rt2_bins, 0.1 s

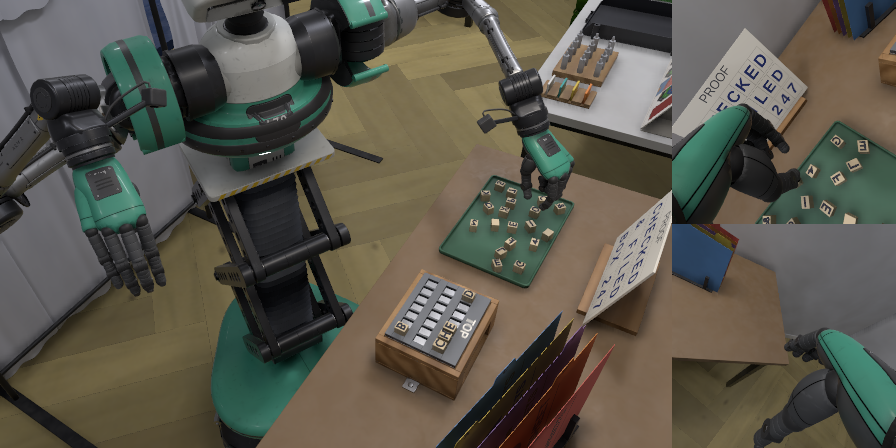R 352 -302 367, 1 0 -100, 100 0 1, 96, tips 15 -12 123, 21 106 124, 4 106 125, -13 107 122, -28 104 102. L 385 414 149, -4 -1 -100, -99 -11 4, 12, tips 15 -28 124, 15 -65 125, 7 -43 74, -10 -40 66, -21 -39 59. Base. Camera 983 -316 954, -64 31 -70, 48 88 -5

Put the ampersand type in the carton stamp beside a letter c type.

0 128 128 128 128 128 128 0 128 128 128 128 128 128 128 128 128 128 128 128 128 128 128 122 150 125 129 126 118 224 128 128 128 128 128 128 128 128 128 128 128 128 128 128 128 128 128 128
